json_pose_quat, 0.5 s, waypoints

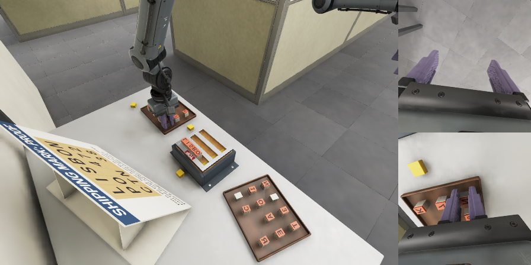R -121 -521 28, 0 0 -100, -40 -92 0, 19. L 532 -58 217, 0 0 -100, 0 100 0, 94. Camera 257 -915 561, -34 57 -74, 87 50 -2
{"right": {"position": [-0.121, -0.521, 0.028], "rotation": [0.002, -0.979, 0.205, 0.001], "gripper": 0.019}, "left": {"position": [0.532, -0.058, 0.217], "rotation": [0.000, 0.000, 1.000, 0.000], "gripper": 0.094}}

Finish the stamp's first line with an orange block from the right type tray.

{"right": {"position": [-0.089, -0.537, 0.078], "rotation": [0.002, -0.980, 0.201, 0.001], "gripper": 0.009}, "left": {"rotation": [0.000, 0.001, 1.000, 0.000]}}
